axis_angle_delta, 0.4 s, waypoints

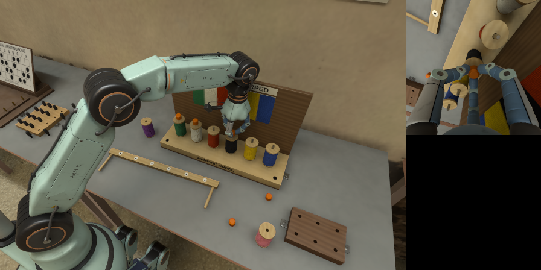R 469 -322 148, -4 4 -100, 100 0 -4, 17, tips 0 -15 146, 15 9 146, -14 9 146. Base. Camera -62 -487 753, 59 31 -75, 43 -90 -4

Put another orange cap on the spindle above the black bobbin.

position: 0.0 0.1 2.6; rotation: -0.64 -0.77 -0.01 2.1; gripper: 3.5; thumb: 0.0 -1.0 0.0; index: 0.8 0.5 0.0; middle: -0.8 0.5 0.0
base: 0.0 0.1 0.0
